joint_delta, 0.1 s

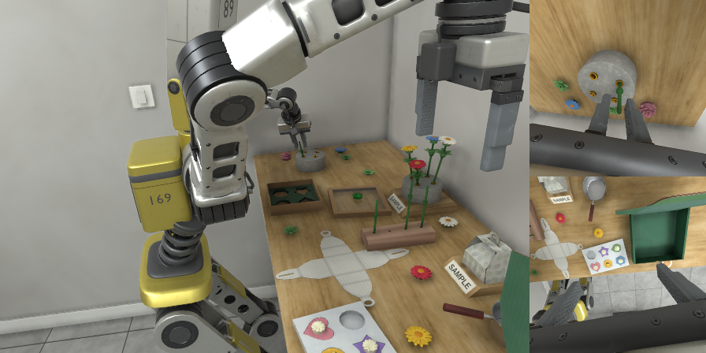R joints 2 141 6 70 139 -111 -9, 323 -461 1244, 0 0 -100, 0 -100 0, 110. L joints 125 87 -127 117 -113 82 -85, 400 456 906, 28 29 -92, -88 47 -12, 22. Torso joints 349. Base. Camera 27 -832 1418, 16 89 -43, 97 -21 -9

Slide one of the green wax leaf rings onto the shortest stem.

L522503533524530555491500 B500500500
